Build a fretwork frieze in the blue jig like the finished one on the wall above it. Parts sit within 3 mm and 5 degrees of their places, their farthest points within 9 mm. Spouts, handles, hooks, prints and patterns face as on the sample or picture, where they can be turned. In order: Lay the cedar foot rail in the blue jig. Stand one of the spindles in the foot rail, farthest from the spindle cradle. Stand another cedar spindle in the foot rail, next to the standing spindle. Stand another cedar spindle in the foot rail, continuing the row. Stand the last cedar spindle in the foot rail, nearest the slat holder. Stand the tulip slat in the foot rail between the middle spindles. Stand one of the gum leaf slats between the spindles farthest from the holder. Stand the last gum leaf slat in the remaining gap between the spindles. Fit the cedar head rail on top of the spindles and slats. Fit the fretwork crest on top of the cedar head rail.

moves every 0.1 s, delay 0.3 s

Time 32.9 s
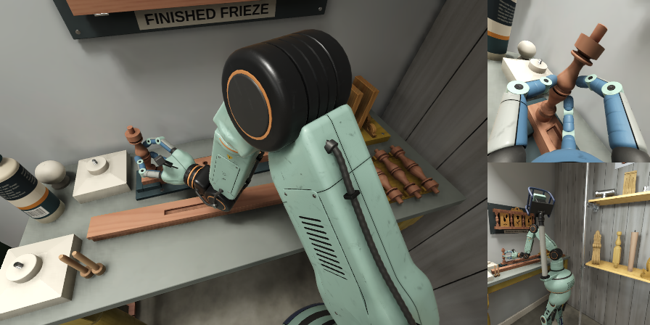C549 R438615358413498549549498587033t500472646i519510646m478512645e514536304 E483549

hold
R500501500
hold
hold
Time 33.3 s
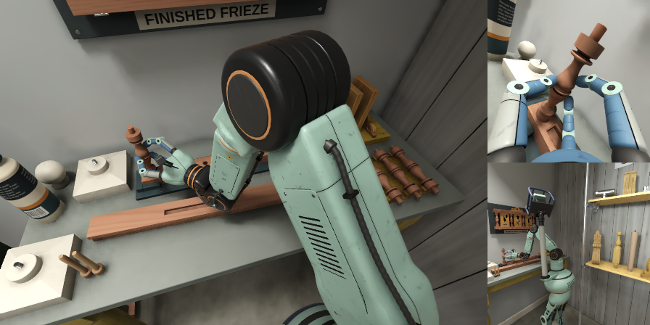C549 R438615358413498549549499587033t500472646i519509646m478512645e514536304 E483549

Rt500506499i495495498m503496499
Rt500499500i500499500m501500500
Rt500498500i502501500m498501500
Rt500496500i504502500m496502500
Rt500490500i513508500m490506500
Rt500486500i515510500m489506501
Rt500490499i511508500
Rt500498500
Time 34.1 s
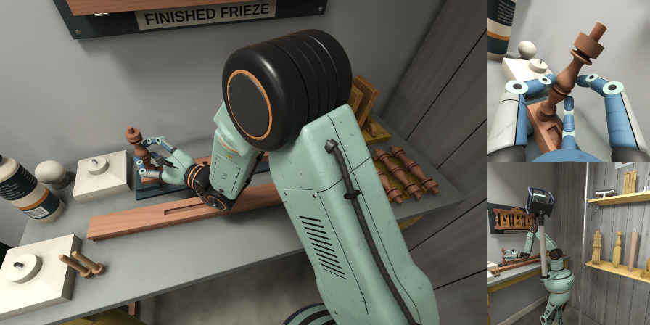C549 R438615358413498549549499587038t500470647i521511646m476513646e514536303 E483549

Rm498502500
Rm499501500
R503500498
R509500495
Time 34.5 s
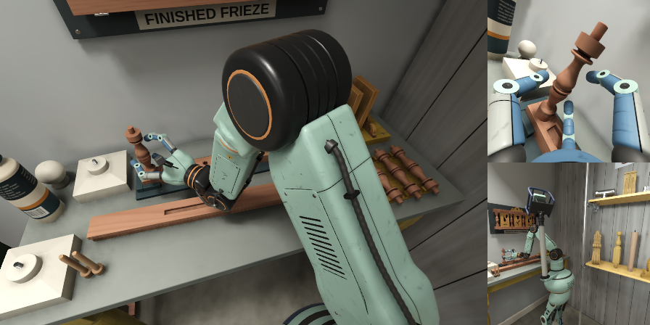C549 R438615358413499549549499587064t500457646i534519646m467519647e514536303 E483549

R518492491498501498500
R525478488494503495500
R534474489491504493500
R545483493489505492500
